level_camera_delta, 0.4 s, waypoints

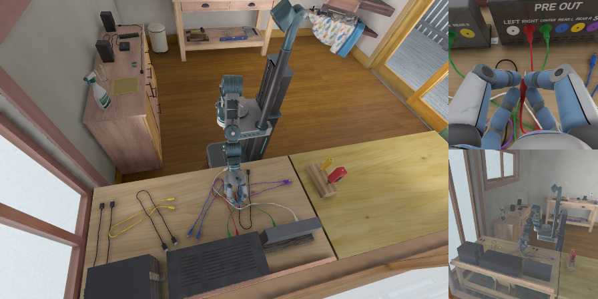R 122 952 359, 12 70 -70, -78 50 37, 16, tips 0 -17 156, 15 0 154, 0 18 156, -19 0 157. Base. Camera 1083, 5 82 57, 100 -7 0

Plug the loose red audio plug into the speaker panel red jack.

R642496544500491501485t500500500i500500500m500496498r505500498 B500500500
